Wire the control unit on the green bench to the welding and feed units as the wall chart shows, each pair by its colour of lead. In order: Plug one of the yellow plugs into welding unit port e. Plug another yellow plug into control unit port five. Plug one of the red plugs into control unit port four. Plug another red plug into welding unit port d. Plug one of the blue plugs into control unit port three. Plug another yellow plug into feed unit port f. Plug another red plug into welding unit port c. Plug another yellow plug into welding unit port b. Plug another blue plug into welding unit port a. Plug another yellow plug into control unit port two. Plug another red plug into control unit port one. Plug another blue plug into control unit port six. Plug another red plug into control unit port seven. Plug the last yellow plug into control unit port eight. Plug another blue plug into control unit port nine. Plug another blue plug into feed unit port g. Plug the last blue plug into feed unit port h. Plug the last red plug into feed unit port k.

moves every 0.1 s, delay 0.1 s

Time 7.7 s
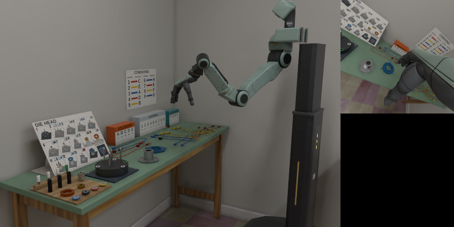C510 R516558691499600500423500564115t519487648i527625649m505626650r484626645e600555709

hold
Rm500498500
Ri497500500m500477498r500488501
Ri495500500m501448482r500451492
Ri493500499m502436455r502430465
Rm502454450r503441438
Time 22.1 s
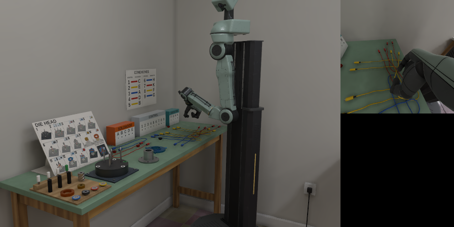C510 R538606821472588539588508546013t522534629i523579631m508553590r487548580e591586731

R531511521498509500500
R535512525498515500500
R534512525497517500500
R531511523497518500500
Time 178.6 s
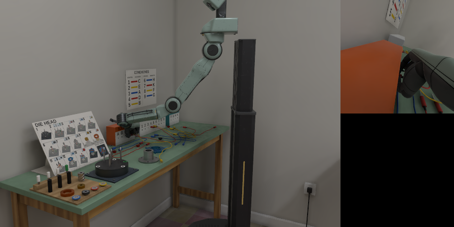C510 R429632790491589545552466578000t520543628i525567631m508554576r487552568e504568735

Ri500501500
Rt500499500
Ri500501500
Rt501498500i500503500
R500500500t501493501i499509499m500499504r500499503
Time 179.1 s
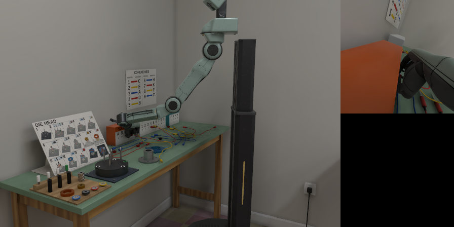C510 R429632790491589545552466578003t520540629i524570632m508554576r487552568e504568735

Rt502492501i499509499m500499508r500497507
Rt502496499i499505499m500498509r500497508
R501498499t501501499i499500500m499500507r500498507
R507488496t500503499i500499500m499500505r500500505
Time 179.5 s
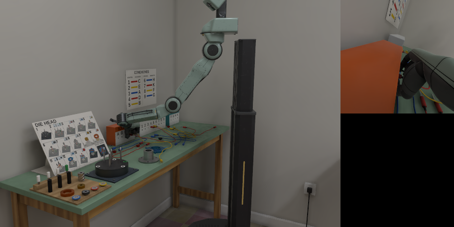C510 R429632790491589545553466578011t522534628i523577630m508552586r487548576e504568735

R513479493i500499500m500501504
R518477490r500500502
R518479490
R511488494
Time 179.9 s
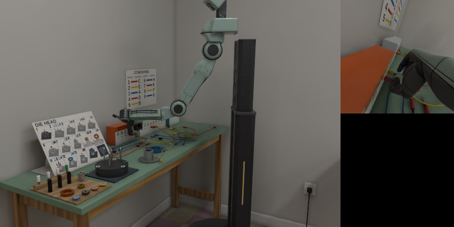C510 R436623786490589545552466578009t522536628i523577631m508553589r487548579e514575733

hold
R500500500
hold
hold
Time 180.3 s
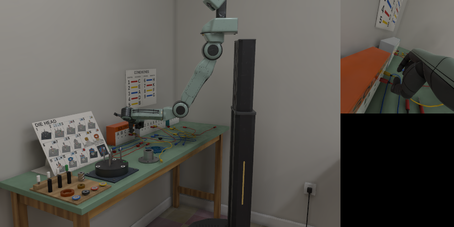C510 R437622786491589545552466578009t522536628i523577631m508553589r487548580e515575733

R509500509i500501500
R519501518499499501500
R529502527496497502500
R535501533494495504500
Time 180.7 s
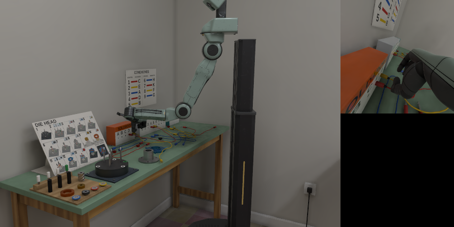C510 R444622793489590542551469580010t522536628i523577631m508553589r487548580e524579736

R538500535493494505500
R538500535493493506500
R537501535492493506500
R537502535491493505500
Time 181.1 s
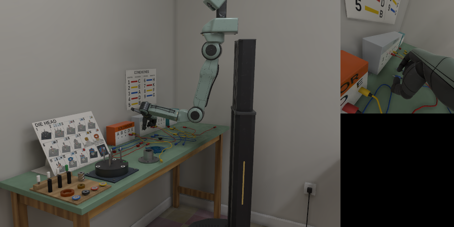C510 R460623808477593529544484588010t522536628i523578631m508553590r487548580e545585738

R536503534492493504500
R535505533493494504500
R531507530494495503500
R527510526495496502500
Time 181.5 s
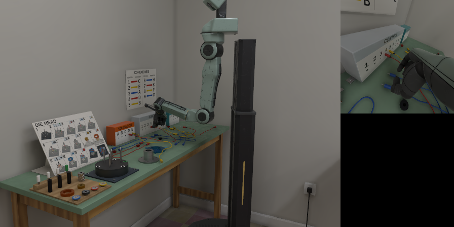C510 R475625822469594514536498593010t522536628i523578631m508553590r487548580e556587737

R519514518
R510518510500500501500
R504513504t501499501
R501505500
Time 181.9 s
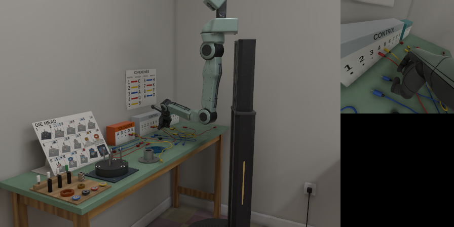C510 R480631827467594511534501594010t522536628i523578631m508553590r487548580e559587736

hold
hold
hold
R493505503500501500500
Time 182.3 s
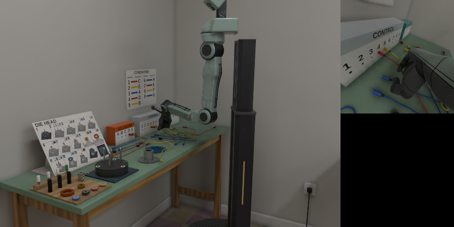C510 R480631827467594512534500594011t523535629i523578631m508553590r487548580e559587736

R487511505
R485515505500502499500
R486516504
R490516503500501500500
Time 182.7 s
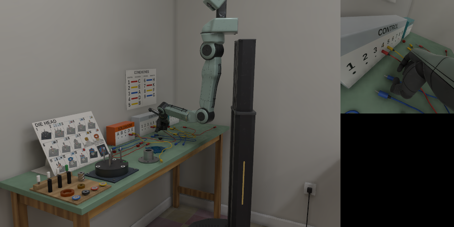C510 R474637829469594513536500593011t523535629i523578631m508553590r487548580e554586740

R495516501
R498514500
R500511500
R500506500
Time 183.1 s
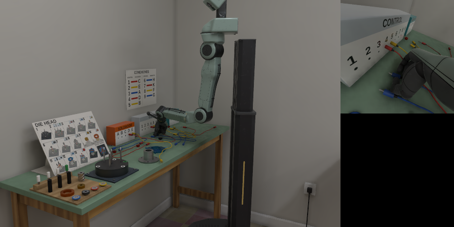C510 R473643830468594513537500593011t523535629i523578631m508553590r487548580e552586741

hold
Ri500499500
Rt499503500i500496500
Rt499505500i500495500
Ri501495500
